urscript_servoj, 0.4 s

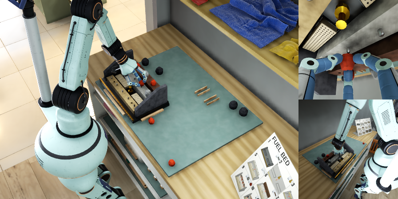R joints -34 24 131 -70 36 82, 385 111 107, 37 -37 -85, 91 31 26, 24, tips 0 -20 146, 16 9 146, -18 10 146. Torso joints 309. Base. Camera -273 -1142 1436, 34 61 -72, 85 -53 -5
servoj([-0.5939, 0.4106, 2.2894, -1.2224, 0.6366, 1.4395])
rq_move(213)
set_thumb([0.000, -0.020, 0.146])
set_index([0.016, 0.009, 0.146])
set_middle([-0.018, 0.010, 0.146])
set_torso([0.309])
set_base([0.000, 0.000, 0.0000])

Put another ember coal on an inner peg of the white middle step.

servoj([-0.5957, 0.4227, 2.2771, -1.1957, 0.6350, 1.4231])
rq_move(240)
set_thumb([0.000, -0.014, 0.143])
set_index([0.006, 0.003, 0.141])
set_middle([-0.008, 0.004, 0.141])
set_base([0.000, 0.000, -0.0001])
